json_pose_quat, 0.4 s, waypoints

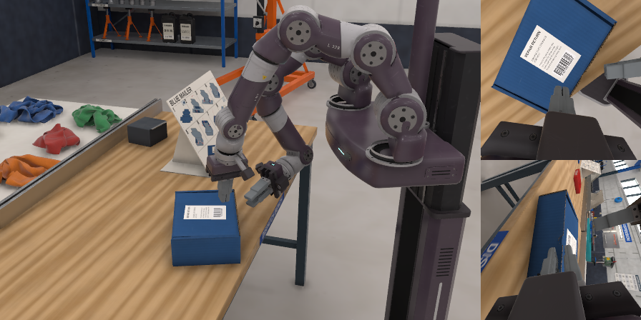R 370 -31 97, 73 60 -32, 24 21 95, 15. L 453 53 158, 8 -21 -97, -95 -30 -1, 0. Base. Camera 536 1307 821, -9 -91 -41, -99 10 -1
{"right": {"position": [0.370, -0.031, 0.097], "rotation": [0.253, 0.344, 0.735, 0.527], "gripper": 0.015}, "left": {"position": [0.453, 0.053, 0.158], "rotation": [0.063, 0.801, -0.588, 0.094], "gripper": 0.000}, "base": [0.000, 0.000, 0.000]}

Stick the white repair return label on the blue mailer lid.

{"right": {"position": [0.367, -0.074, 0.130], "rotation": [0.252, 0.344, 0.732, 0.531], "gripper": 0.075}, "left": {"position": [0.446, 0.115, 0.197], "rotation": [0.066, 0.802, -0.587, 0.090], "gripper": 0.076}}
